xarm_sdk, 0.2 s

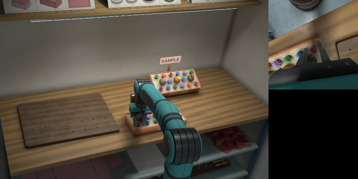R 613 -10 64, 0 0 -100, -1 100 0, 38. Base. Camera -756 440 1190, 81 -24 -54, -22 -97 10
arm.set_servo_cartesian([612.7, -9.8, 63.5, -179.8, -0.2, -179.6])
arm.set_gripper_position(291)
base.move(0.0, 0.0, 0.0)

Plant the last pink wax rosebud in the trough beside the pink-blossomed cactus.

arm.set_servo_cartesian([612.7, -9.8, 73.3, -179.8, -0.2, -179.6])
base.move(-0.1, 0.0, 0.0)
